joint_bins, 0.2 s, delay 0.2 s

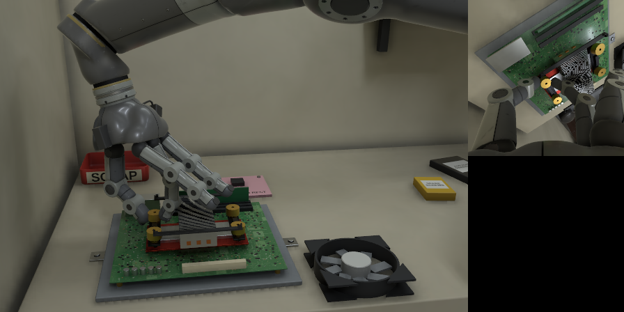R joints -39 73 -56 56 17 109 130, 678 190 61, -29 -4 -96, -95 -14 29, 19, tips 0 -23 176, 30 119 162, 0 19 178, -30 124 157. Torso joints 764. Base. Camera 202 707 398, 50 -80 -34, -85 -53 0

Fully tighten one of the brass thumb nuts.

128 128 127 129 130 128 132 1 128 130 126 128 124 132 128 124 124 128 124 131 128 128 128 128
